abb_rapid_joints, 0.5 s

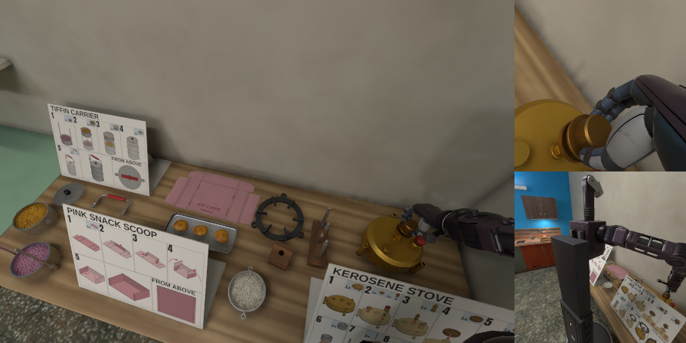R joints 65 79 -119 82 -7 -4 104, 394 -476 177, 0 0 -100, 100 -5 0, 29, tips 11 17 104, 20 59 105, 5 59 105, -8 34 52, -17 33 47. Torso joints 923. Base. Camera 125 -12 817, 62 -5 -78, -8 -100 0
MoveAbsJ [65.3,79.0,-119.3,82.1,-6.6,-3.7,104.2], vmax, fine, tool0;
g_MoveTo 29.4;
Set_thumb [10.8,17.3,104.4];
Set_index [19.9,59.3,105.3];
Set_middle [5.4,59.3,104.7];
Set_ring [-8.1,33.9,52.3];
Set_little [-17.4,32.9,47.1];
Set_torso [922.7];
Set_base [0.0,0.0,0.0];

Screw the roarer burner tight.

MoveAbsJ [65.7,72.4,-115.5,92.2,27.9,-52.5,122.0], vmax, fine, tool0;
g_MoveTo 14.8;
Set_thumb [15.8,32.3,101.4];
Set_index [19.0,52.0,103.9];
Set_middle [4.5,51.9,102.7];
Set_ring [-8.1,33.8,49.0];
Set_little [-17.6,33.8,43.9];
Set_torso [924.3];
Set_base [0.0,0.2,0.0];
